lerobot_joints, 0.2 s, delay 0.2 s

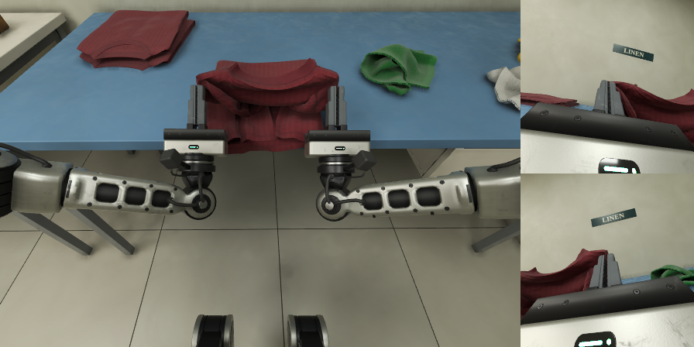R joints 63 35 -111 99 -70 -99 -59, 511 -144 896, 79 0 62, 0 -100 0, 4. L joints 64 31 -112 97 -69 -99 -60, 514 120 897, 79 -1 62, -1 -100 0, 2. Torso joints 290. Base. Head 0 52. Camera 115 0 1156, 62 0 -79, 0 -100 0
{"right_j1.pos": 63.2, "right_j2.pos": 34.8, "right_j3.pos": -111.1, "right_j4.pos": 98.6, "right_j5.pos": -70.3, "right_j6.pos": -98.8, "right_j7.pos": -58.6, "right_grip.pos": 3, "left_j1.pos": 63.8, "left_j2.pos": 30.9, "left_j3.pos": -111.7, "left_j4.pos": 96.8, "left_j5.pos": -69.1, "left_j6.pos": -99.2, "left_j7.pos": -59.9, "left_grip.pos": 2, "t1.pos": 289.9, "forward.pos": 0.0, "left.pos": 0.0, "turn_left.pos": 0.0, "pan.pos": 0.1, "tilt.pos": 51.9}

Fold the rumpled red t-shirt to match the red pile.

{"right_j1.pos": 52.3, "right_j2.pos": 32.4, "right_j3.pos": -105.7, "right_j4.pos": 89.5, "right_j5.pos": -82.8, "right_j6.pos": -101.5, "right_j7.pos": -55.5, "right_grip.pos": 2, "left_j1.pos": 53.1, "left_j2.pos": 28.6, "left_j3.pos": -106.7, "left_j4.pos": 87.9, "left_j5.pos": -81.8, "left_j6.pos": -101.5, "left_j7.pos": -57.1, "left_grip.pos": 1, "t1.pos": 289.1, "forward.pos": 0.0, "left.pos": 0.0, "turn_left.pos": 0.0, "pan.pos": 0.1, "tilt.pos": 51.9}
